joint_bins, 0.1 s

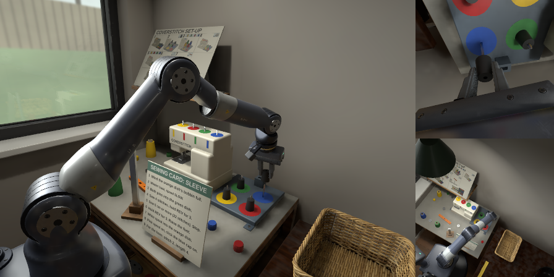R joints 19 51 57 9 56 -32, 670 -184 124, 30 3 -95, -14 99 -1, 27. Torso joints 421. Base. Camera -62 -491 520, 73 59 -33, 64 -77 4

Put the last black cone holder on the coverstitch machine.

128 128 129 128 127 127 51 128 128 128 128
